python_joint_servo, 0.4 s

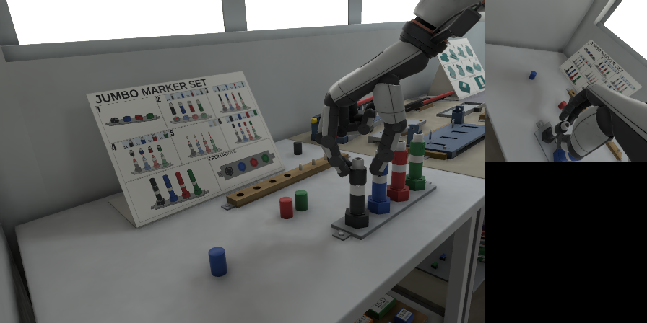R joints -14 -21 128 9 48 -49, 455 173 970, 0 -1 -100, 78 62 -1, 29, tips 21 41 176, 34 91 178, 8 92 178, -14 57 93, -30 55 85. Torso joints 376. Base. Camera 60 553 1167, 87 -37 -32, -42 -90 -10
arm.servo_j([-0.244, -0.368, 2.226, 0.153, 0.842, -0.863])
arm.gripper.move(0.029)
arm.move_thumb(0.021, 0.041, 0.176)
arm.move_index(0.034, 0.091, 0.178)
arm.move_middle(0.008, 0.092, 0.178)
arm.move_ring(-0.014, 0.057, 0.093)
arm.move_little(-0.030, 0.055, 0.085)
torso.move(0.376)
base.move(0.000, 0.000, 0.000)

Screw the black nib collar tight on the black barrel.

arm.servo_j([-0.127, -0.239, 2.124, 0.343, 1.123, -1.577])
arm.move_thumb(0.022, 0.041, 0.176)
arm.move_index(0.034, 0.092, 0.178)
arm.move_little(-0.030, 0.055, 0.084)
